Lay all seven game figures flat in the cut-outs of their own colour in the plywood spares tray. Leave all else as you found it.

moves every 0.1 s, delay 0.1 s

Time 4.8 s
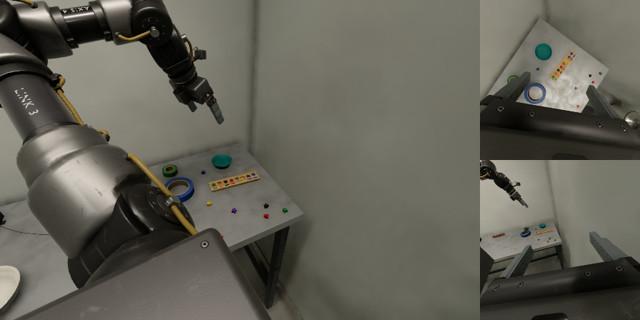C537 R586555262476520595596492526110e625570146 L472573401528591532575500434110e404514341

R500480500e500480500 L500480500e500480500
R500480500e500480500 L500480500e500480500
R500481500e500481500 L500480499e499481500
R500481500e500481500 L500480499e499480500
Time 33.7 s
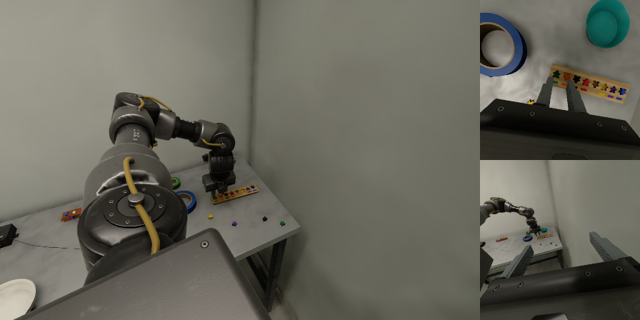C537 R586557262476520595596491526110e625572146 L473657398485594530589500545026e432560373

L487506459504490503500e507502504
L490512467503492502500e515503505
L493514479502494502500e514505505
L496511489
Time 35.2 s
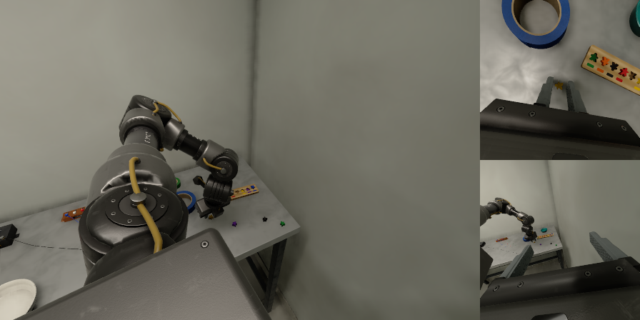C537 R586557262476520595596492526110e625572146 L468665383477592533583500556026e438564375

hold
hold
hold
hold
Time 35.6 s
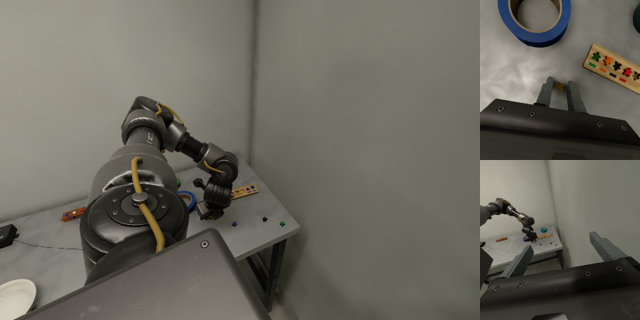C537 R586557262476520595596491526110e625572146 L468666383477592533583500556026e439565375

L500500500500500500487
hold
hold
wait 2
L500497500
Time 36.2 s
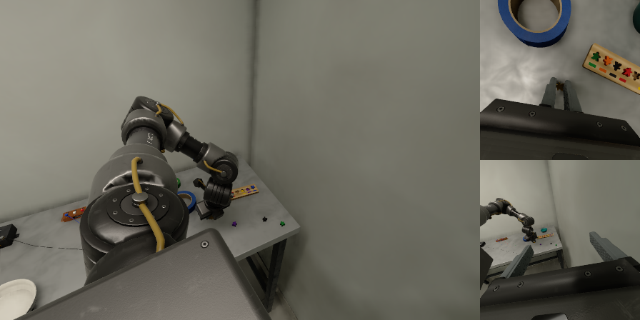C537 R586557262476520595596491526110e625572146 L468666383477592533583500556015e439564375

L500493500
L500489500
L500489499
L500493500
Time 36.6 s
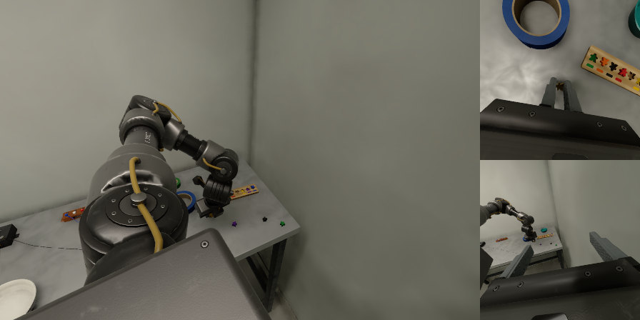C537 R586557262476520595596491526110e625572146 L468662383478592533583500556015e437563375

hold
hold
L500500500
hold
L501498500500504500500
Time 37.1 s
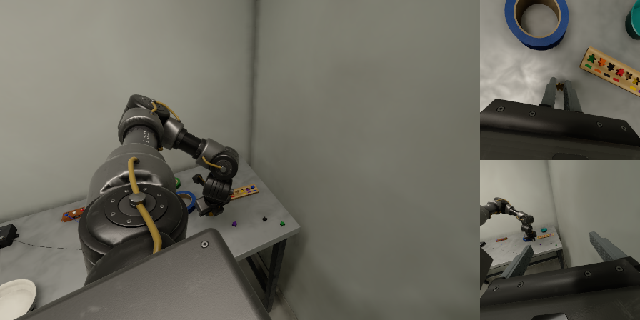C537 R586557262476520595596492526110e625572145 L468661383477592533583500556015e437563374

L502496502500510500500
L504495504500514500500
L506495506500517500500
L507495508500519500500
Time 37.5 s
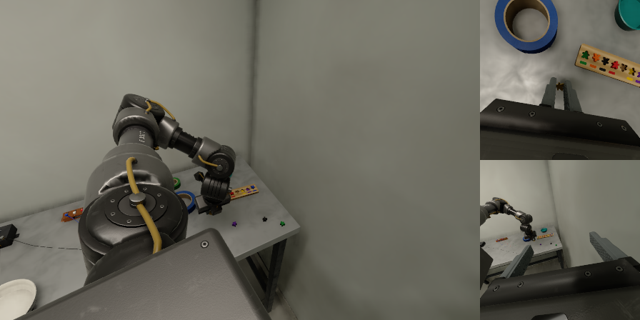C537 R586557262476520595596491526110e625572146 L470660385484592537592500539015e433562373

L509495509500519500500
L510495511500518499500
L512495513500518499500
L514495514500519500500
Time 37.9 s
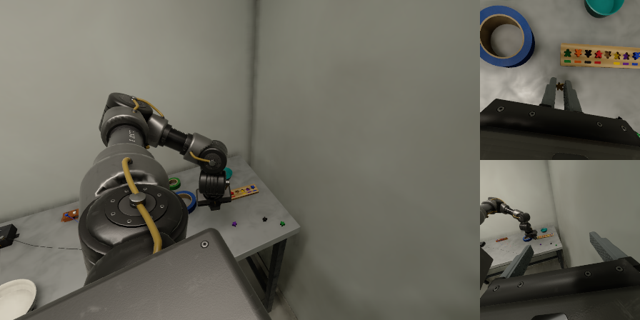C537 R586557262476520595596491526110e625572146 L474658389495592540599500512015e427560370

L515496515500519500500
L516497517500519500500
L516498517500519499500
L516498517500519499500
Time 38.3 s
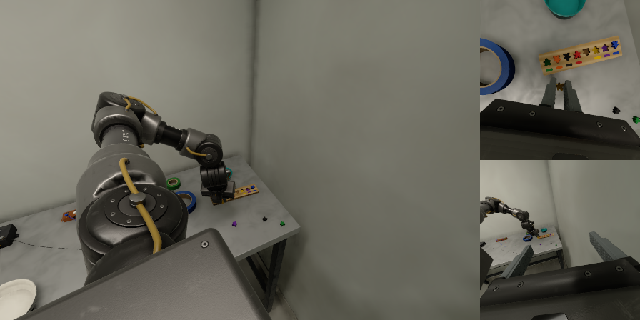C537 R586557262476520595596492526110e625572146 L481656396506592539599500484015e424559369

L516499517501518500500
L516500517501518500500
L516501516500519500500
L516501517500519499500
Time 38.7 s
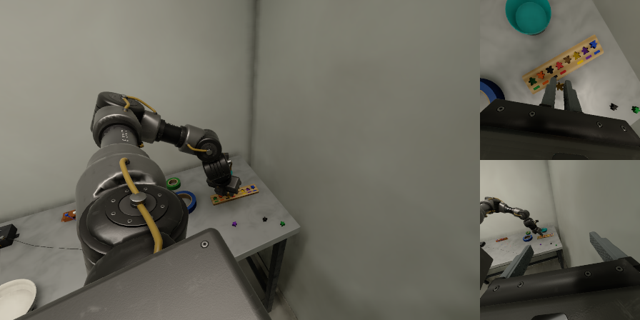C537 R586557262476520595596492526110e625572146 L489657405518592536589500454015e424559369

L516502516500519499500
L515502515500518500500
L515503515500518500500
L513504513500519500500
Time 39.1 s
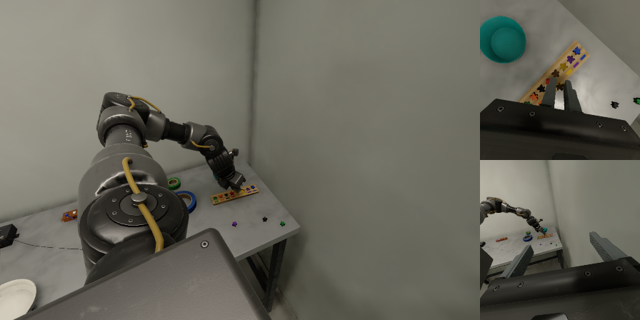C537 R586557262476520595596491526110e625572146 L495658411526592530576500434015e428560371

L512505511500519500500
L510505509500518500500
L508505508500518499500
L506504506500517499500
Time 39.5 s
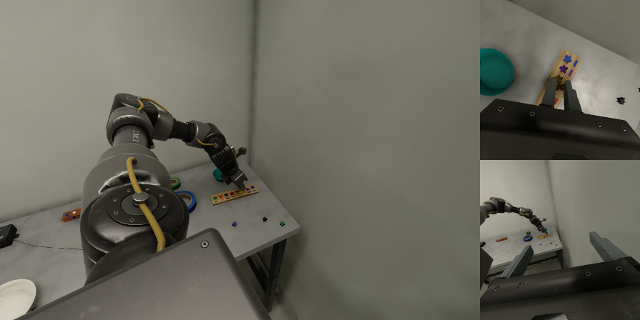C537 R586557262476520595596491526110e625572146 L499660415534592521554500416015e432562373

L505504505501515500500
L504504503501512500500
L502504501500508500500
hold
